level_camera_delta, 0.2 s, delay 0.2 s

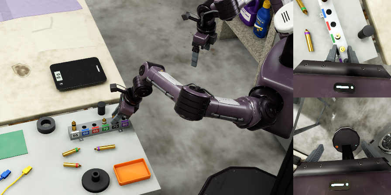R 282 1177 1464, 0 100 0, 49 0 87, 110. L -40 1394 1318, -48 88 3, 7 0 100, 30. Camera 1450, 4 70 72, 100 -6 0

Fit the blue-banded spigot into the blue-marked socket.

R500500500500500500500 L500500500500500500470
